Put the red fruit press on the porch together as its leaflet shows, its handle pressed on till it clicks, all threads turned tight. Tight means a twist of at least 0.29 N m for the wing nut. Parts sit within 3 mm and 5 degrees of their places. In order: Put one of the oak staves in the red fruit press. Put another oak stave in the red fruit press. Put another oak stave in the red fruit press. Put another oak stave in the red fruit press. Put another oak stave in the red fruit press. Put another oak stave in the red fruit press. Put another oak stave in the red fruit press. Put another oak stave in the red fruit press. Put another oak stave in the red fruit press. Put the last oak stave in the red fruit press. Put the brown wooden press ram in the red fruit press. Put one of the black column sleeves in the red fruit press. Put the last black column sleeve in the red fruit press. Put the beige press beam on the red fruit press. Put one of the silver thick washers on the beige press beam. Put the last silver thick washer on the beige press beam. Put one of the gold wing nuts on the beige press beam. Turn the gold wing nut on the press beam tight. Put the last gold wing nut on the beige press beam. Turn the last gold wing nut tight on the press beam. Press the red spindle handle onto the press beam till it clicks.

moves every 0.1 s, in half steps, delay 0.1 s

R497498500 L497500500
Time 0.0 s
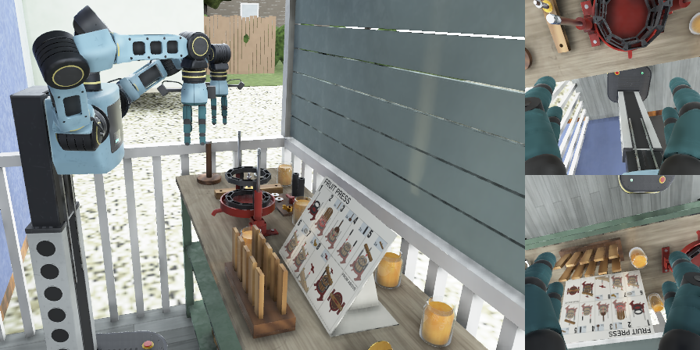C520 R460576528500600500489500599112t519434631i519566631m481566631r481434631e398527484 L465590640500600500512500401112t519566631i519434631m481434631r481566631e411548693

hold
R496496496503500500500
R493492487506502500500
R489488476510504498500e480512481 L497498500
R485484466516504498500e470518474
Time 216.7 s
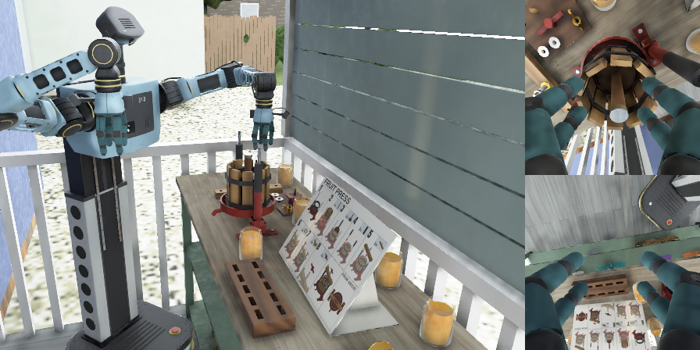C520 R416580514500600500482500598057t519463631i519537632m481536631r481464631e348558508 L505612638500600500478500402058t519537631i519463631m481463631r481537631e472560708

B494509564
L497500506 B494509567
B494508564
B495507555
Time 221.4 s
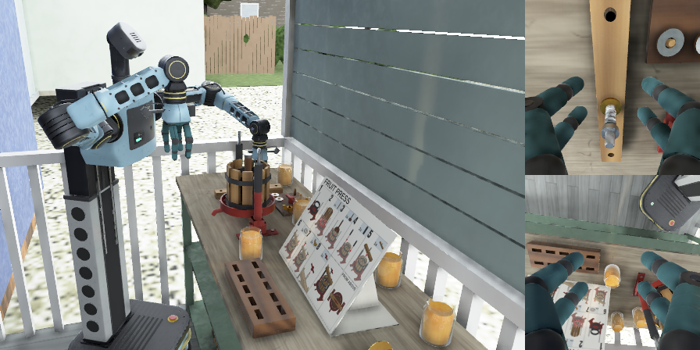C520 R446591539500600500456500590057t519463631i519537632m481536631r481464631e381569514 L502668701500600500528500404058t519537631i519463631m481463631r481537631e445586744

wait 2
L497520503
L496542504499498499500
L496556504
L496558504
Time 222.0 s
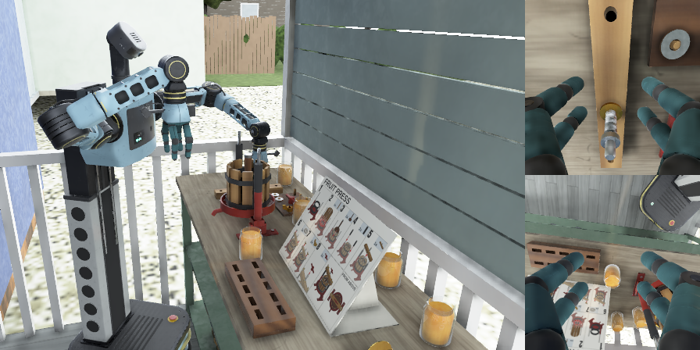C520 R446591539500600500456500590057t519463631i519537632m481536631r481464631e381569514 L502674701500600500528500404058t519537631i519463631m481463631r481537631e446588744

L497552503
L499544501
L499526501
L497512500
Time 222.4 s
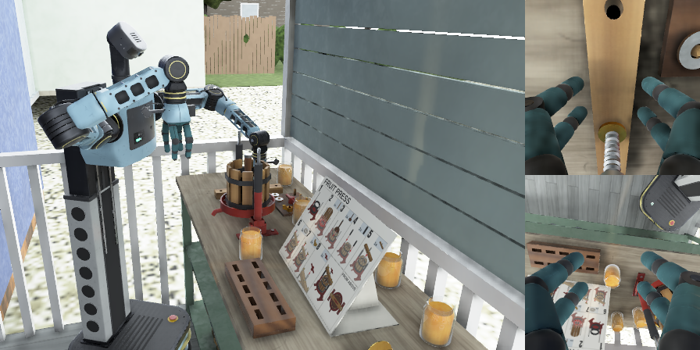C520 R446591539500600500456500590057t519463631i519537632m481536631r481464631e381569514 L502682701500600500528500404058t519537631i519463631m481463631r481537631e448591742

hold
hold
hold
Lt500495500i500505500m500505500r500495500
hold
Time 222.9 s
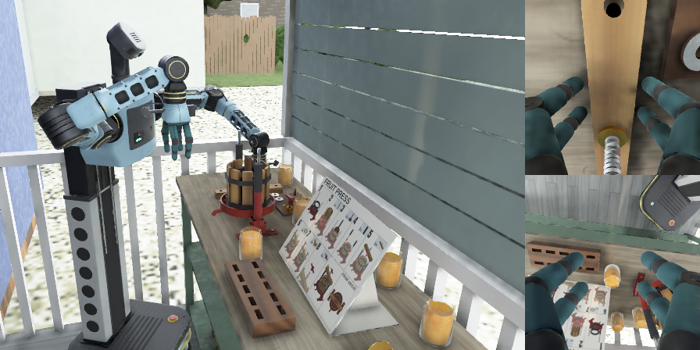C520 R446591539500600500456500590057t519463631i519537632m481536631r481464631e381569514 L502683701500600500528500404058t519537631i519463631m481463631r481537631e448591742

Lt500495500i500505500m500505500r500495500
Lt500495500i500505500m500505500r500495500
Lt500495500i500505500m500505500r500495500
Lt500495500i500505500m500505500r500495500
